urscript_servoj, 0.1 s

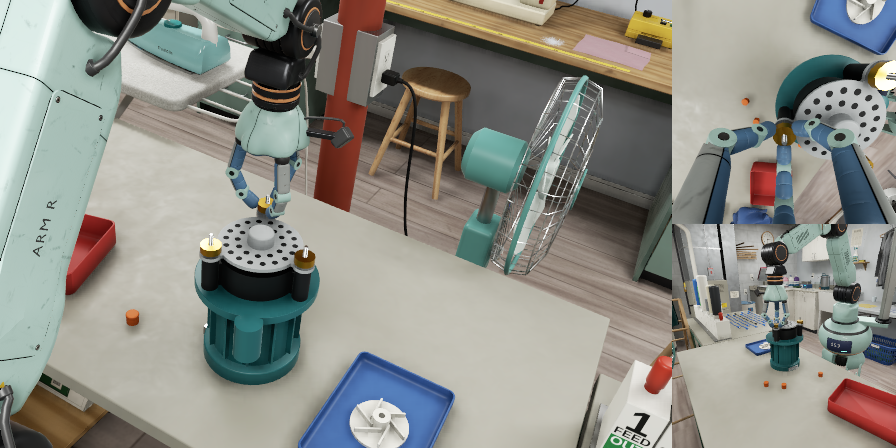R joints 20 20 90 3 61 -168, 477 -170 216, 1 0 -100, -83 55 -1, 21, tips 0 -19 146, 17 9 147, -15 9 146. Torso joints 248. Base. Camera -286 -227 733, 82 -4 -58, 4 -99 13
servoj([0.3435, 0.3533, 1.5711, 0.0595, 1.0615, -2.9256])
rq_move(217)
set_thumb([0.000, -0.019, 0.146])
set_index([0.017, 0.009, 0.147])
set_middle([-0.015, 0.009, 0.146])
set_torso([0.248])
set_base([0.000, 0.000, 0.0000])

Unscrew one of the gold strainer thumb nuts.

servoj([0.3451, 0.3521, 1.5717, 0.0583, 1.0628, -2.7075])
rq_move(213)
set_thumb([0.000, -0.021, 0.146])
set_index([0.018, 0.010, 0.147])
set_middle([-0.017, 0.010, 0.146])
